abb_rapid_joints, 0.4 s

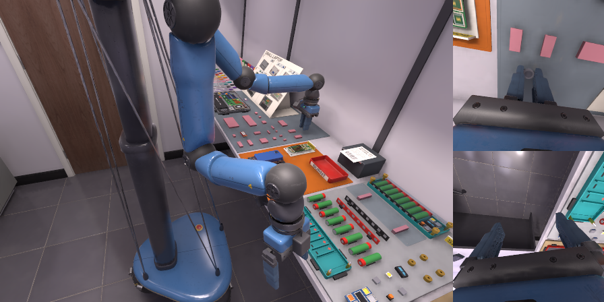R joints 63 -6 124 0 -103 0, 241 -532 88, 12 -23 -97, 89 46 0, 94. L joints -9 35 59 0 -94 15, 635 132 40, 1 0 -100, -12 99 0, 19. Torso joints 820. Base. Camera 33 -763 602, 18 79 -59, 98 -21 3
T_ROB_R: MoveAbsJ [63.1,-5.8,123.9,0.1,-103.4,-0.2], vmax, fine, tool0;
T_ROB_R: g_MoveTo 94.0;
T_ROB_L: MoveAbsJ [-8.6,35.5,58.6,0.1,-93.6,15.3], vmax, fine, tool0;
T_ROB_L: g_MoveTo 19.1;
Set_torso [820.4];
Set_base [0.0,0.0,0.0];

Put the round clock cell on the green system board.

T_ROB_R: MoveAbsJ [63.2,-5.8,123.9,0.1,-103.4,-0.2], vmax, fine, tool0;
T_ROB_L: MoveAbsJ [-3.1,26.1,75.9,0.1,-101.7,9.8], vmax, fine, tool0;
T_ROB_L: g_MoveTo 17.0;
Set_base [-0.1,-0.2,0.0];
